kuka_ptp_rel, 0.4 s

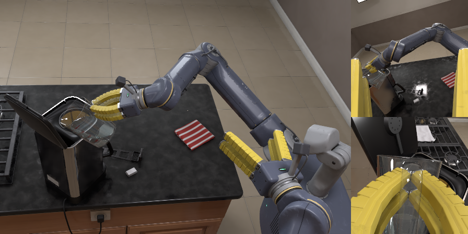R joints 120 43 -93 107 81 -89 -82, 723 -230 1420, 91 -4 -41, -5 -100 0, 0. L joints 115 42 -38 122 -93 64 11, 320 51 1651, 29 -95 -7, -94 -27 -18, 110. Camera 589 623 2285, -11 -69 -71, -99 2 12

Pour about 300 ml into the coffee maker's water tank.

R: PTP_REL {A1 1.32, A2 -2.02, A3 -0.19, A4 -5.65, A5 9.59, A6 -1.41, A7 -4.74}
L: GRIP(110.2)
